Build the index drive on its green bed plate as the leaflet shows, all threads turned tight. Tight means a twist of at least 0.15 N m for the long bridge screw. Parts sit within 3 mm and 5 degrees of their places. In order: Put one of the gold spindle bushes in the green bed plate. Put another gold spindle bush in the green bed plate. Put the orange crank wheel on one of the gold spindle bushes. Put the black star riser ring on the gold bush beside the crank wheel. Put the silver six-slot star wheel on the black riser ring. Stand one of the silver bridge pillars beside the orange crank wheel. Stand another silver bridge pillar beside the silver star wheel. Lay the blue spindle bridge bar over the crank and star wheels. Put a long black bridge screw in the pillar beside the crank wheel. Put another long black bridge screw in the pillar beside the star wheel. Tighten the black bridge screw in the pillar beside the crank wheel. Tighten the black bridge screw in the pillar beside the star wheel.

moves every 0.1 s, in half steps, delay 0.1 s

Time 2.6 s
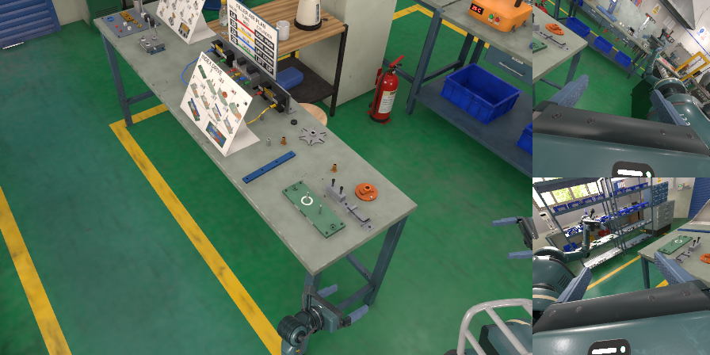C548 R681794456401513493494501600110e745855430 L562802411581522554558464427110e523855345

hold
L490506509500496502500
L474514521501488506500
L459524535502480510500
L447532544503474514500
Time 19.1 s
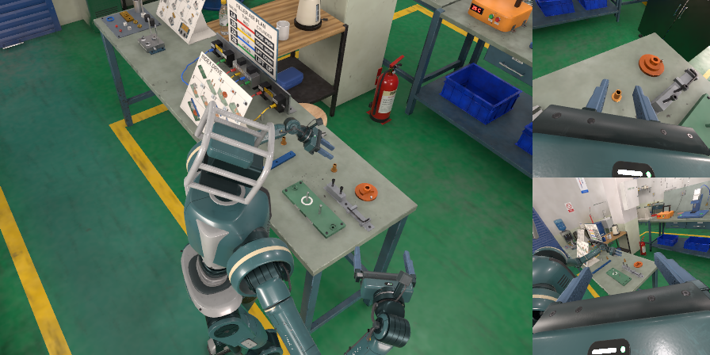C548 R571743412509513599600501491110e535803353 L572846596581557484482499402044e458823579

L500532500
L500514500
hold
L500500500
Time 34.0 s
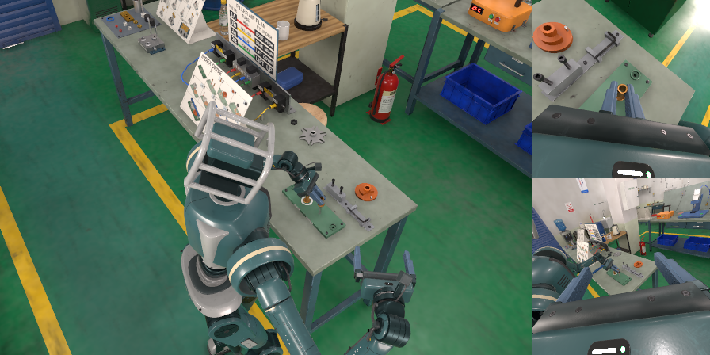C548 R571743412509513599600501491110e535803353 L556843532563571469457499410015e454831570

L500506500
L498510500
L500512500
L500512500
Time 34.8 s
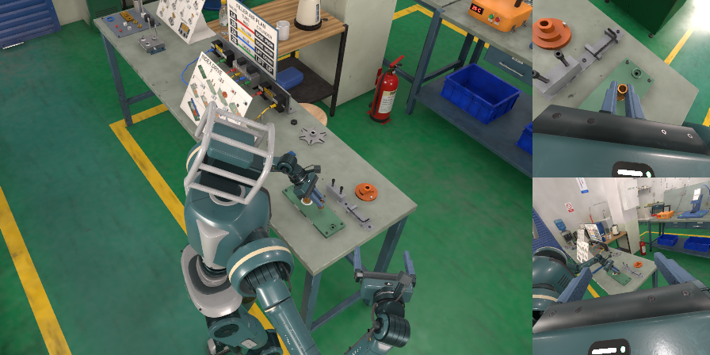C548 R571743412509513599600501491110e535803353 L556847532564570469457499410015e452832570

L500520500
L500538500
L500546500
L500544500
L500536500
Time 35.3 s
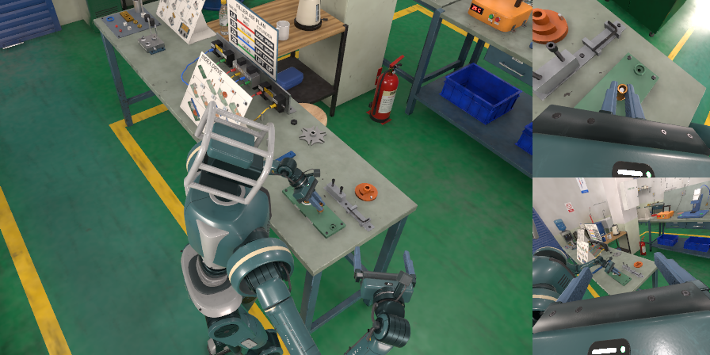C548 R571743412509513599600501491110e535803353 L556854532564570469457499410015e450833568

L500522500
L498510500
hold
hold
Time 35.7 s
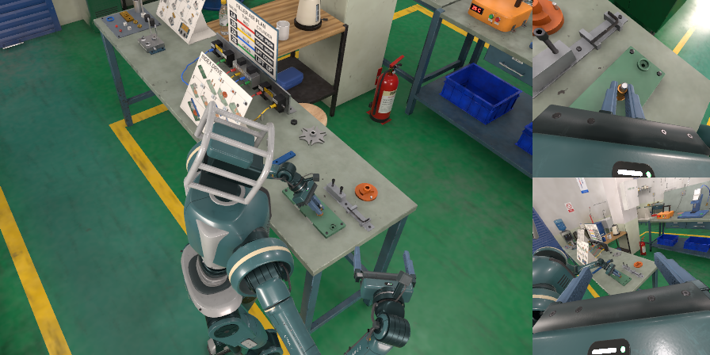C548 R571743412509513599600501491110e535803353 L556858532564570469457500410015e449833567

L498504500500500502510
L498504500500500502509
hold
hold
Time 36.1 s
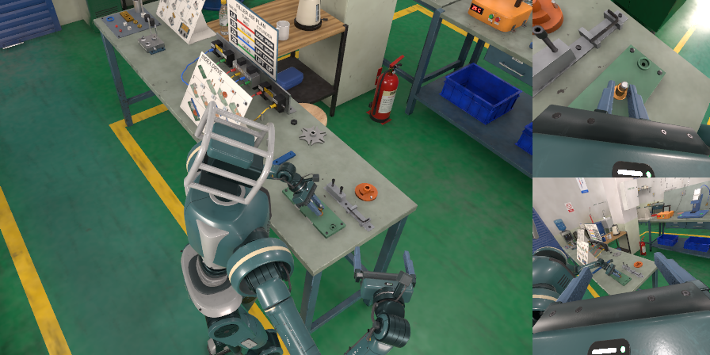C548 R571743412509513599600501491110e535803353 L556858532564570469457499410024e449833567

L504486501
L506462500500498500500
L526444504500492500518
L556442509500486500500
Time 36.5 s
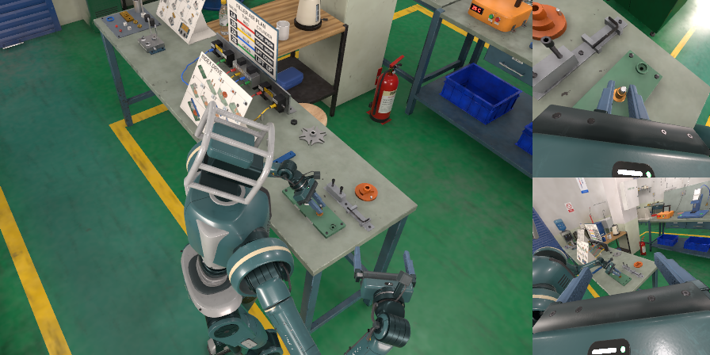C548 R571743412509513599600501491110e535803353 L558852533565570471459500409029e453833568

L584456514500478500526
L599478518500474500500
L602494528500470500512e591510461
L598500544500468500500e581502463
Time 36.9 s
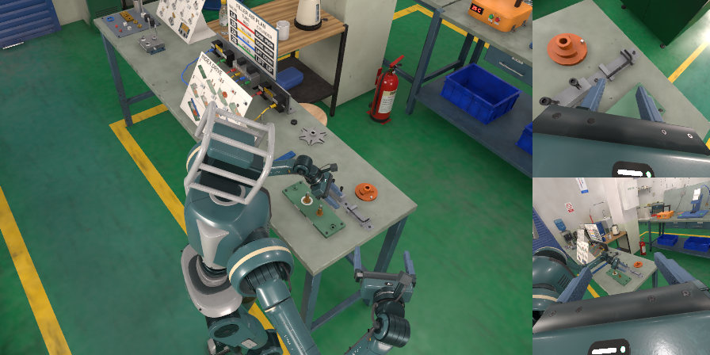C548 R571743412509513599600501491110e535803353 L578846537569571483476499403059e472835562

L590500562500468500500e570492476
L580500579500470500500e559484487
L565500587500470500500
L554500583501472498500
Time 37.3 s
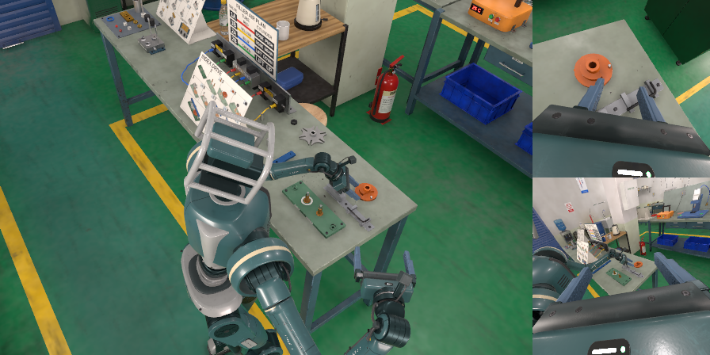C548 R572743412509513599600501491110e535803353 L595846552570571498498499400059e486832558

L540500568501478498500
L526500547500486500500
L516500529500492500500
hold
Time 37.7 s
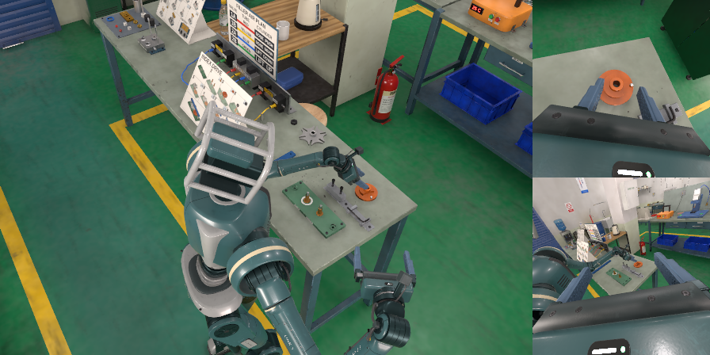C548 R571743412509513599600501491110e535803353 L602846562570571506509499400059e491829558

hold
hold
hold
L509522502500500500491
L519542503500500500485
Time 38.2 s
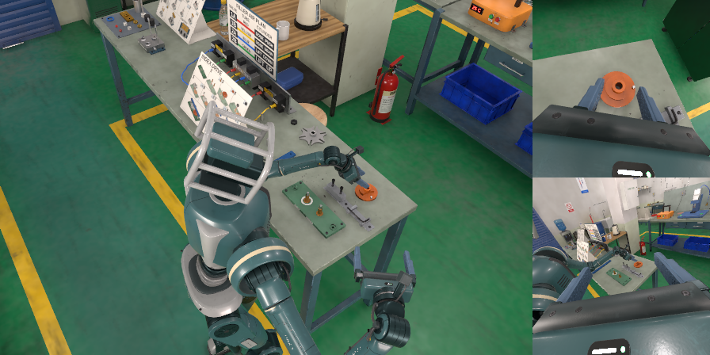C548 R571743412509513599600501491110e535803353 L602847563571571506510499400058e492829558

L523552502
L521548501
L515538500
L509522502502500500500
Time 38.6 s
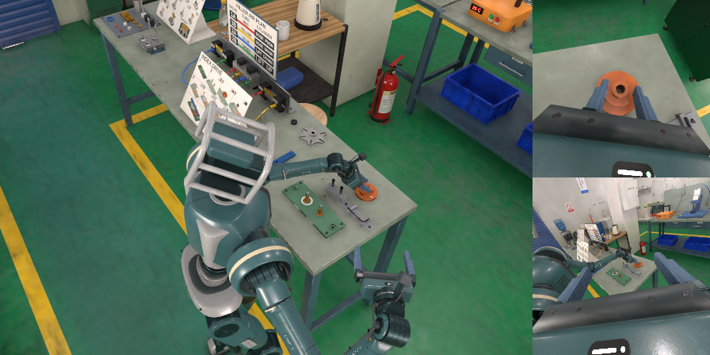C548 R571743412509513599600501491110e535803353 L607857563570571506510499400044e494829556

L504510501
hold
hold
L500500500500500500460
L500500500500500500460
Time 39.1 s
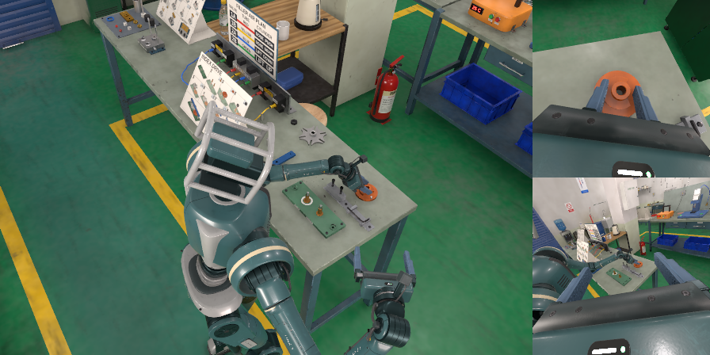C548 R571743412509513599600501491110e535803353 L607859563571570507510500400044e494829555

L500500500500500500460
L500500500500500500466
hold
hold
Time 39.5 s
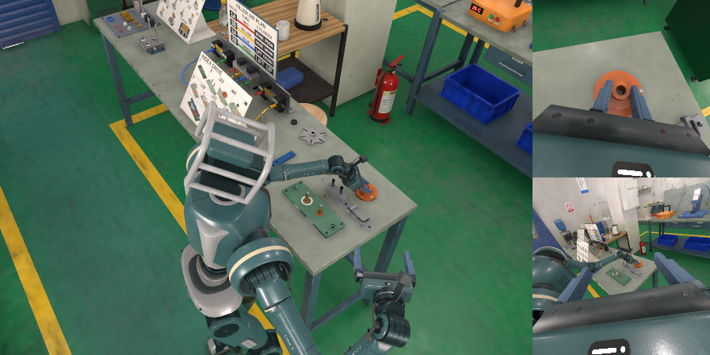C548 R571743412509513599600501491110e535803353 L607859563571570507510500400031e494829555

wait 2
L497474497500504500500
L496452493500508500500
L493442481499518496500
L482454468500530498500
L476472463501536498500
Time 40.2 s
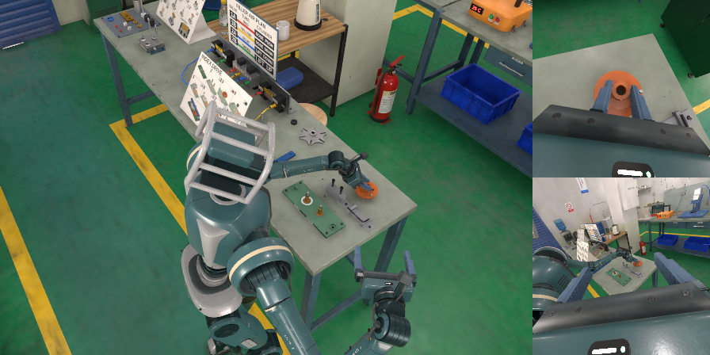C548 R572743412509513599600501491110e535803353 L606852560570571500500499400031e493828559

L478480462501538498500e483500515
L478486460500538498500
L476484463500538498500
L474484463500538498500
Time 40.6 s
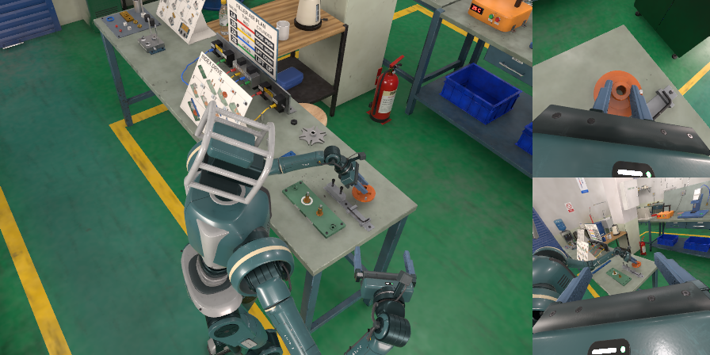C548 R572743412509513599600501491110e535803353 L601849552568571480472499404031e490827562

L474484463500538498500
L473486466500536498500
L473486466500536498500
L469486469500538498500
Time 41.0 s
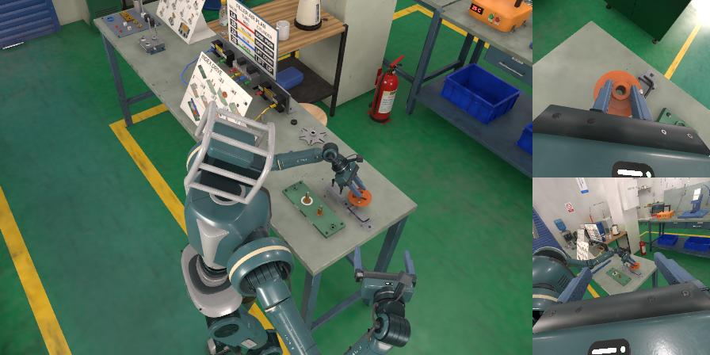C548 R572743412509513599600501491110e535803353 L595847545560570462447499415031e489826565

L468484471500538498500
L467486475500536500500
L467486475500536500500
L464488478500538500500
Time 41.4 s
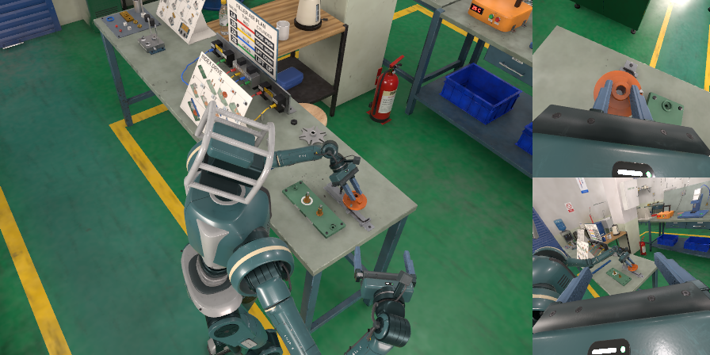C548 R572743412509513599600501491110e535803353 L588845538547570447426499433031e489824567

L462488481500538498500
L461488485500536498500
L460486487500536500500
L458486488500536500500e507494502
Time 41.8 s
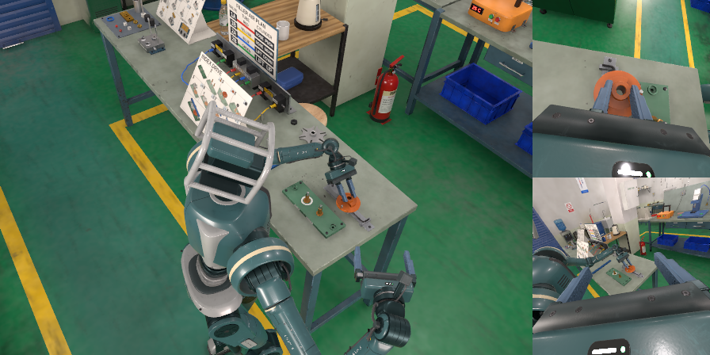C548 R572743412509513599600501491110e535803353 L580843535532570436410500456031e490822569

L458486490500538498500
L457488492500538498500
L455488495500536500500
L453488495498536500500
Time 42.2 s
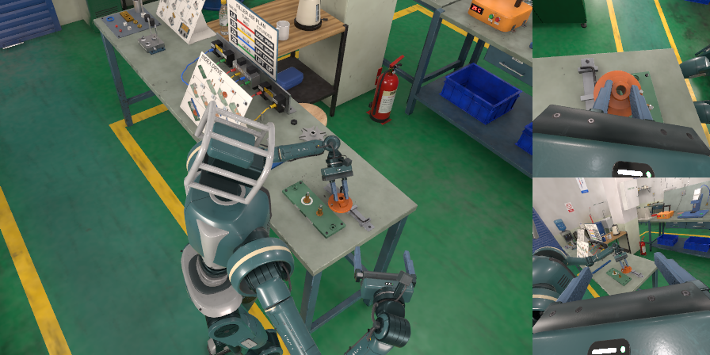C548 R572743412509513599600501491110e535803353 L571841533513570430402501482031e491820570

L454486497498538500500
L454488499500538500500
L456488499500536500500e502478518
L458488498500534500500e500472525
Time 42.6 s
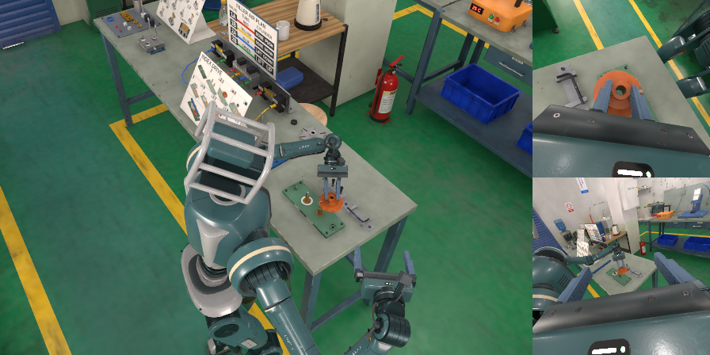C548 R572743412509513599600501491110e535803353 L561839532493570429401500510031e492817572

L461490500500530500500e500474523
L473502499500522500500e497482513
L485512500498512500500e498488509
L494512501498506500500e498492507
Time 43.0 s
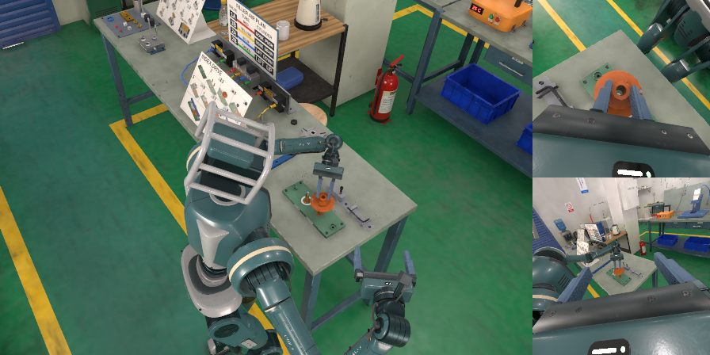C548 R572743412509513599600501491110e535803353 L554839532480570432404500529031e492813575

L499506502e498494507
Le499494504
hold
hold
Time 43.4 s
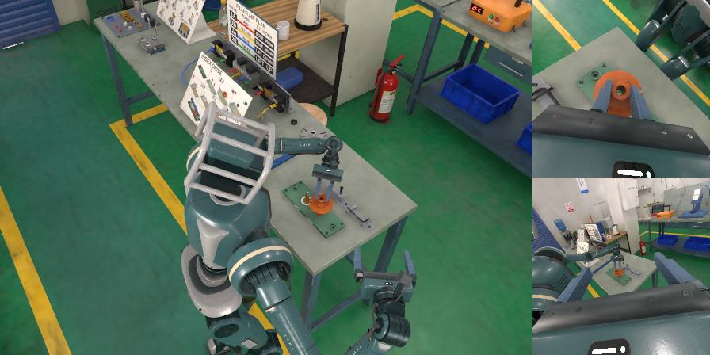C548 R572743412509513599600501491110e535803353 L554841532478570432405500531031e491812576

hold
L500498500500498500500
L500500498
L500508498500498500500
L500516500
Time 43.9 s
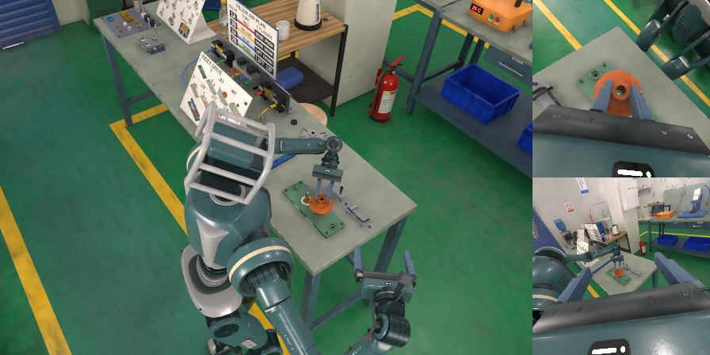C548 R572743412509513599600501491110e535803353 L554841532479570432405500530031e491812576

L500520500
L500518500
L500516500
L500510500
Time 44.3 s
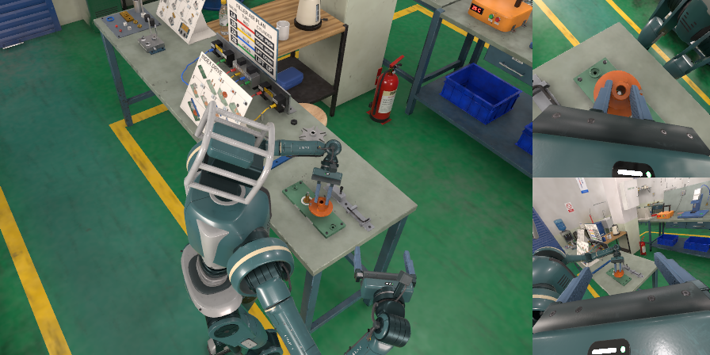C548 R572743412509513599600501491110e535803353 L554846532479570432404500529031e491814576

L500504500
hold
hold
hold
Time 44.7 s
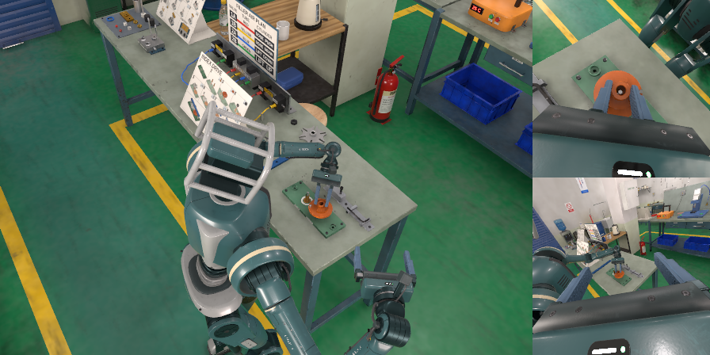C548 R572743412509513599600501491110e535803353 L554848531479570432404500529031e491814575

hold
hold
L498494500
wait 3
L500514500
L500530500
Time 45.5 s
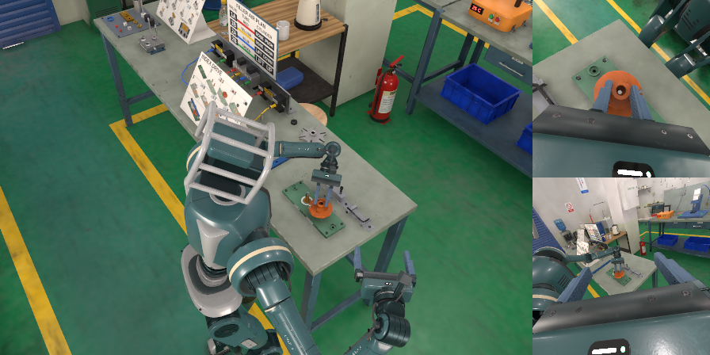C548 R572743412509513599600501491110e535803353 L554848531479570432404500529031e490814575

L500532500
L500518500
L500506500500500500500
hold
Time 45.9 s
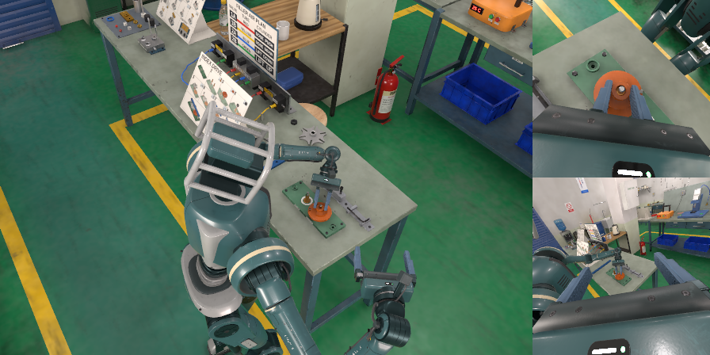C548 R572743412509513599600501491110e535803353 L554854531479570432404500529031e490816574

hold
hold
L500496500500484500500
L502494500500468500500
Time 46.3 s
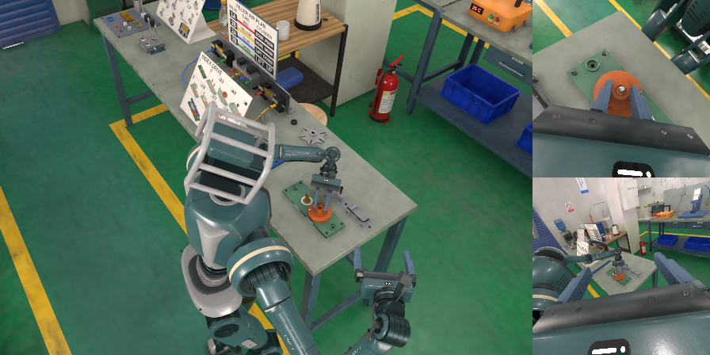C548 R572743412509513599600501491110e535803353 L554854531482571431403500525031e489816575

L500494500500462500500
L502494500498462500500
L502494500498462500500
L502494500498464500500
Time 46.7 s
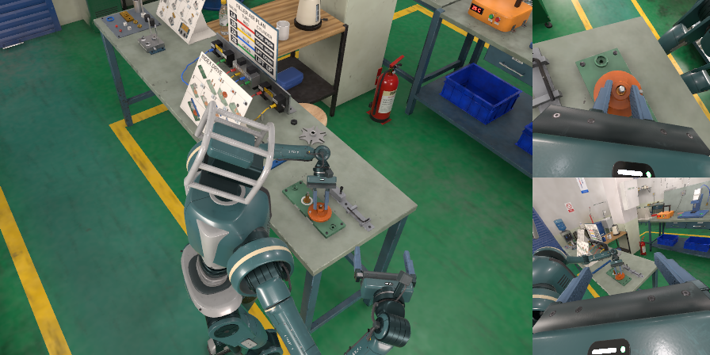C548 R572743412509513599600501491110e535803353 L554854531502570429400500497031e478818578

L500496500500464500500
L500496500500464500500
L500496502500462500500
L502496501498462500500
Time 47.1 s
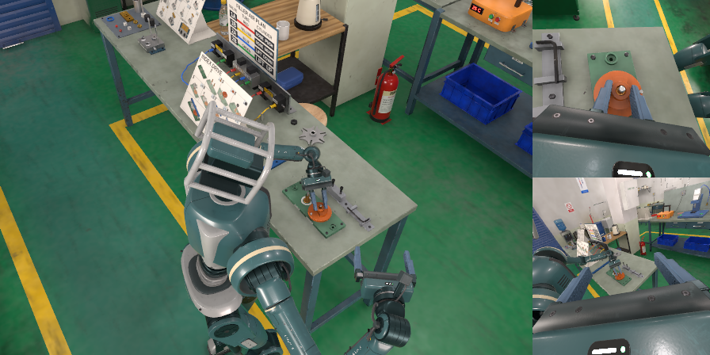C548 R572743412509513599600501491110e535803353 L555854531521571433405500470031e469819581

L502496501498464500500
L500496502500464500500
L500496502500462500500
L500496500500462498500
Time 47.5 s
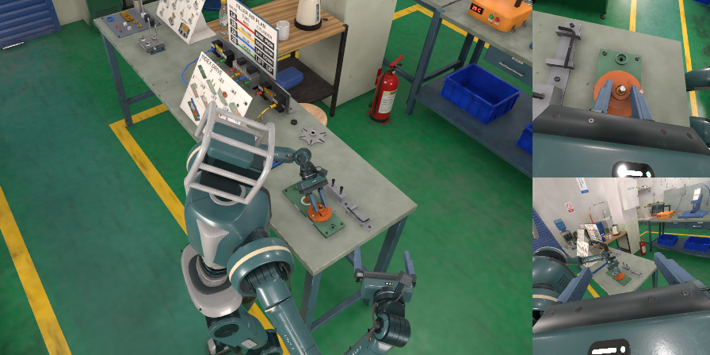C548 R572743412509513599600501491110e535803353 L555854531539571441417499444031e461818582

L500496502500464498500
L500496502498464500500
L500496502498464500500e477512491
L500496500500464500500
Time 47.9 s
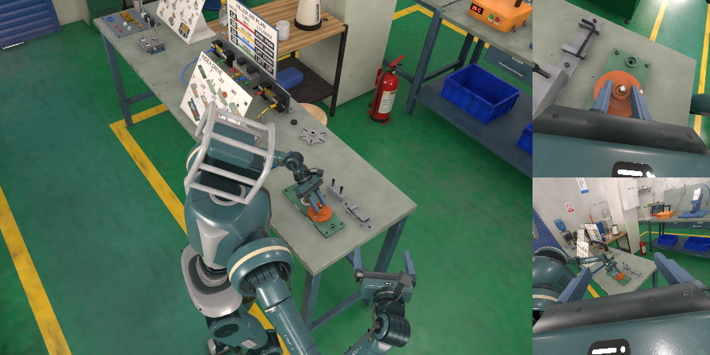C548 R572743412509513599600501491110e535803353 L555854532553571454435499424031e455819581

L500494500500462500500
L500496500498462499500
L500496500498464499500
L500496500500464500500
